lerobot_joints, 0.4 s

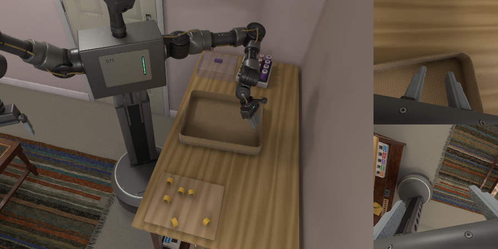R joints -18 139 28 107 -75 44 133, 431 -425 472, 0 0 -100, 0 -100 0, 110. L joints 77 92 -99 125 -58 -40 -26, 366 589 136, 38 32 -87, 64 -77 0, 34. Torso joints 856. Base. Camera 1153 -28 1194, -63 19 -75, 29 96 1
{"right_j1.pos": -17.7, "right_j2.pos": 139.1, "right_j3.pos": 28.3, "right_j4.pos": 106.8, "right_j5.pos": -75.3, "right_j6.pos": 44.1, "right_j7.pos": 133.0, "right_grip.pos": 100, "left_j1.pos": 76.8, "left_j2.pos": 92.5, "left_j3.pos": -99.5, "left_j4.pos": 124.6, "left_j5.pos": -57.9, "left_j6.pos": -39.9, "left_j7.pos": -26.0, "left_grip.pos": 31, "t1.pos": 856.4, "forward.pos": 0.0, "left.pos": 0.0, "turn_left.pos": 0.0}

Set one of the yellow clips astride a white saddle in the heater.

{"right_j1.pos": -17.5, "right_j2.pos": 139.2, "right_j3.pos": 28.6, "right_j4.pos": 107.2, "right_j5.pos": -75.3, "right_j6.pos": 44.2, "right_j7.pos": 133.6, "right_grip.pos": 100, "left_j1.pos": 81.2, "left_j2.pos": 79.8, "left_j3.pos": -102.3, "left_j4.pos": 127.3, "left_j5.pos": -61.2, "left_j6.pos": -41.8, "left_j7.pos": -24.7, "left_grip.pos": 31, "t1.pos": 856.3, "forward.pos": -0.1, "left.pos": -0.1, "turn_left.pos": 0.0}
